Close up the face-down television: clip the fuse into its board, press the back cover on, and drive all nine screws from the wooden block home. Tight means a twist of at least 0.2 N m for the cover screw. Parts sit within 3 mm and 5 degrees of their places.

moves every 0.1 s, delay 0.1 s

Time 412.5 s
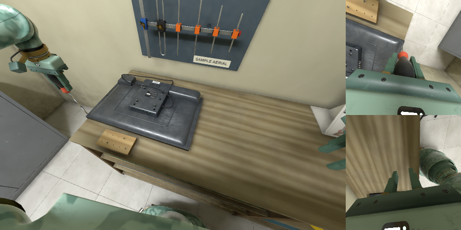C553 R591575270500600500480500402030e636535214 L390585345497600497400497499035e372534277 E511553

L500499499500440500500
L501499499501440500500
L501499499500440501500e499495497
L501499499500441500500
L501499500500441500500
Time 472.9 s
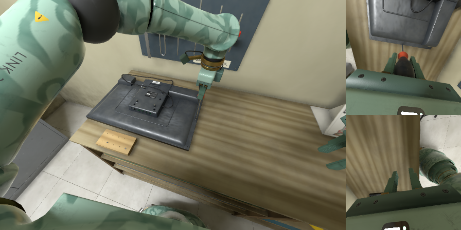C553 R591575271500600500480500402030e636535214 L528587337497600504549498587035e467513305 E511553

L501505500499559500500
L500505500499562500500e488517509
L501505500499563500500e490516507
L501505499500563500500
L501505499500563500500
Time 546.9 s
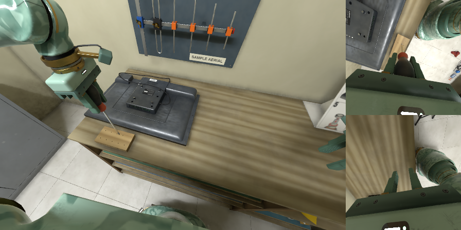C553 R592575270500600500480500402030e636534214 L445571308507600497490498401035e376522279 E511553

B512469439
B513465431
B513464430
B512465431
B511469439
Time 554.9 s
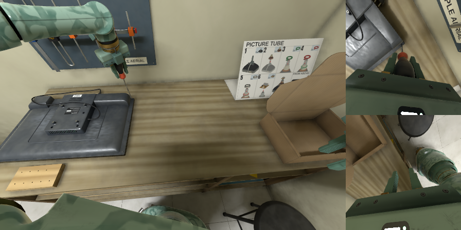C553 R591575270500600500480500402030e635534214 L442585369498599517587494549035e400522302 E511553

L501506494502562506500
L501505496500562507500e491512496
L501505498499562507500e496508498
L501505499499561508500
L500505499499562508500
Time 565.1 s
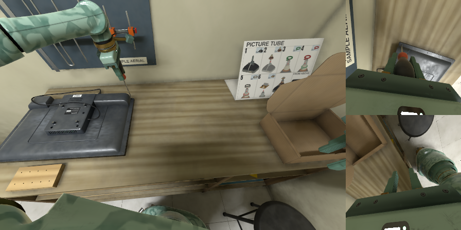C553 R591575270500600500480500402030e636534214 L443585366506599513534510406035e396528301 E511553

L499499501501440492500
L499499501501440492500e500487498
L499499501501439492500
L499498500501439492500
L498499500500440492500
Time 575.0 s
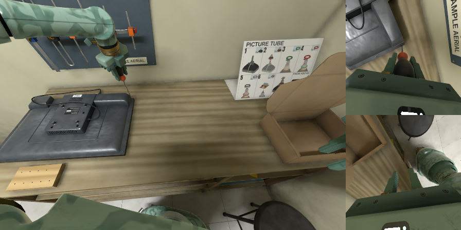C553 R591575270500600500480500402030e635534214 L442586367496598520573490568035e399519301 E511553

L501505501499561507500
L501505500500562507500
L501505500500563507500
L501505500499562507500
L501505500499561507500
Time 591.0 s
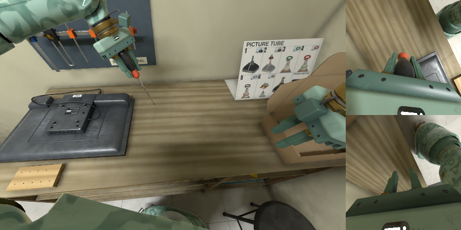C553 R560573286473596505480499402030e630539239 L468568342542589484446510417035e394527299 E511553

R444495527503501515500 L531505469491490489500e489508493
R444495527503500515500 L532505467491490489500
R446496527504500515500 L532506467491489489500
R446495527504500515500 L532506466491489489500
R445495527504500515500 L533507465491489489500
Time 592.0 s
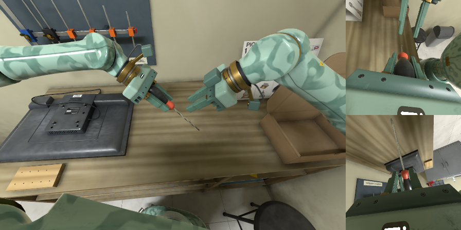C553 R508573310435575512480499402030e604557271 L497574312574565481477498403035e389537295 E511553

R480524504 L501500500500500500500
R483519503
R488514501
R493507501
R498503500
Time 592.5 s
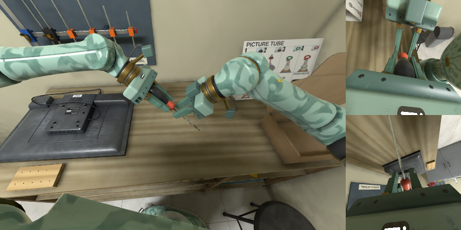C553 R500582312435575513480500402030e598562272 L497574312574565481477498403035e389537296 E511553

hold
R500499499500500500470
R500499499
hold
hold
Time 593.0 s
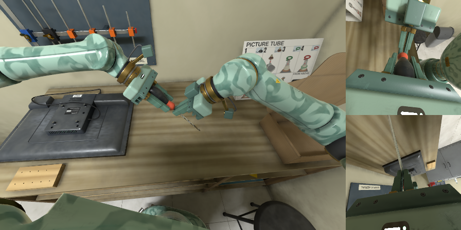C553 R500582312435575513480500402005e598563272 L497574312574565481477498403035e389537296 E511553

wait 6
L500499499500500500525
hold
R500499499
hold
L492494501
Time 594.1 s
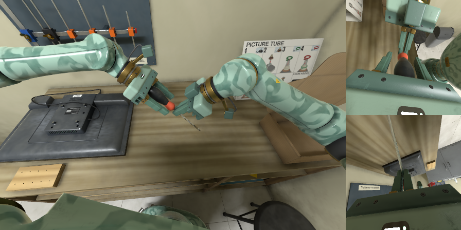C553 R500582312435575513480500402005e598563272 L497574312574565481477498403060e389537296 E511553

L480483505
L471474507
R500499499 L468471507
L468471508
L468471508
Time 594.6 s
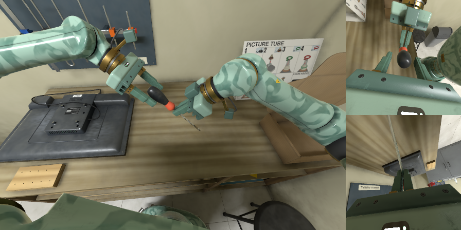C553 R501582312435575513480500402005e598563272 L485563315574565481477498403060e381533288 E511553

L474477506
L487489502
hold
hold
hold
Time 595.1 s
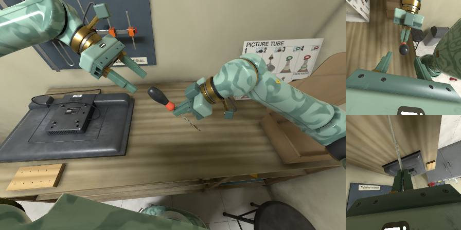C553 R501582312435575513480500402005e598563272 L477556317574565481477498403060e378532285 E511553

hold
B500500501
B497504511
B491509528
B486515545
B483517554
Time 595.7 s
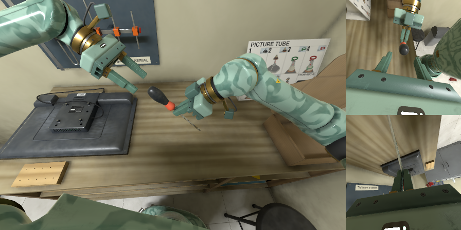C553 R500582312435575513480499402005e595562273 L477556317574565481477498403060e375532281 E511553

B484517553
B487513542
B493507522
hold
hold
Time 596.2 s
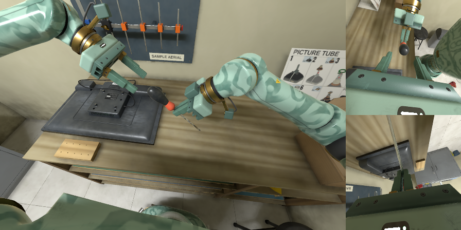C553 R501582312436575513480500402005e599563273 L477556317574564481477498403060e379532285 E511553

hold
hold
R496510491499498489500
R495522483497497479500
R494526481497496474500
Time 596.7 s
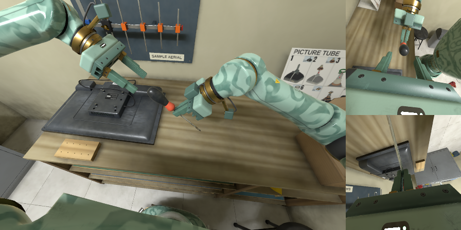C553 R499585310443581511482500402005e594558276 L477556317574565481477498403060e378532285 E511553

R495525481497496474500
R495527480497497475500
R493532479497497478500
R490539478497497483500
R489544477498497487500
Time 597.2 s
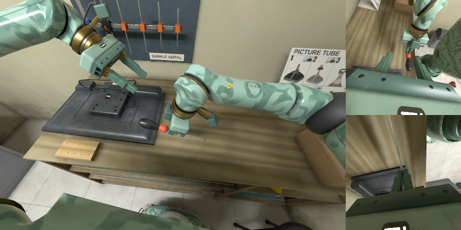C553 R496601299483598503488501401005e576551286 L477556317574565481477498403060e378532285 E511553

R489549477498498488500
R491550480498498489500
R494548486499499493500
R497544493
R499531497
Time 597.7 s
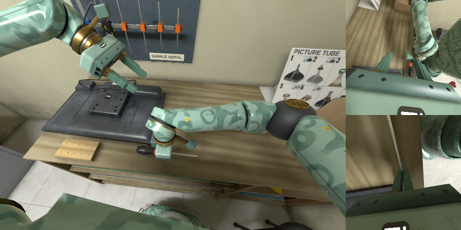C553 R492627290501600500491500400005e563562285 L477556317574565481477498403060e379532285 E511553

R500518499
R500507499
hold
hold
R501504500499500500520
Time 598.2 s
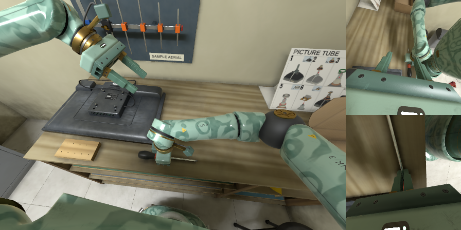C553 R492633290500600501491501400005e563564284 L477556317574565481477498403060e378532285 E511553

hold
hold
hold
R500499500
R500492500
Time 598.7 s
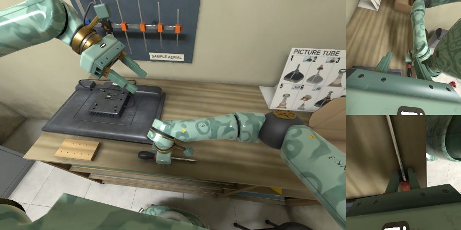C553 R492634290500600500491500400025e563565284 L477556317574565481477498403060e378532285 E511553

R500483500
R500471500
R500463499
R500456500
R500453500500500500500
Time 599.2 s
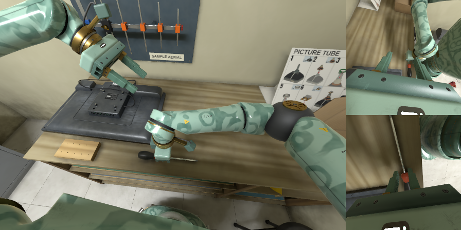C553 R492619290500600500491500400025e564556286 L477556317574565481477498403060e378532285 E511553

R500451500
R500455499
R500471499
R500489499
hold
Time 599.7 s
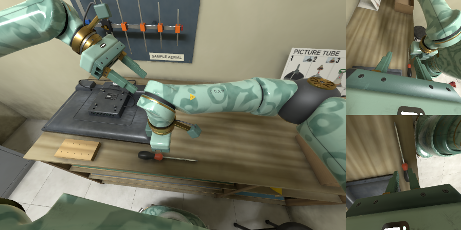C553 R492601290500600500491500400025e565545288 L477556317574565481477498403060e378532285 E511553

hold
hold
hold
hold
hold
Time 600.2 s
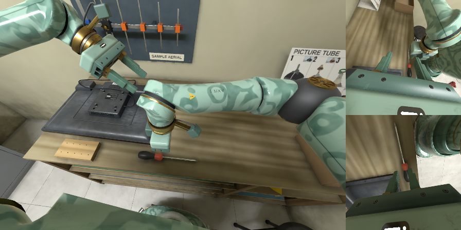C553 R492601290500600500491500400025e565545288 L477556317574565481477498403060e378532285 E511553

hold
hold
hold
hold
hold
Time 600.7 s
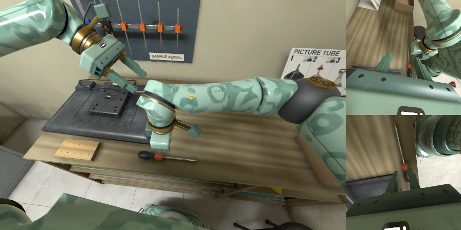C553 R492601290500600500491500400025e565545288 L477556317574565481477498403060e378532285 E511553

done
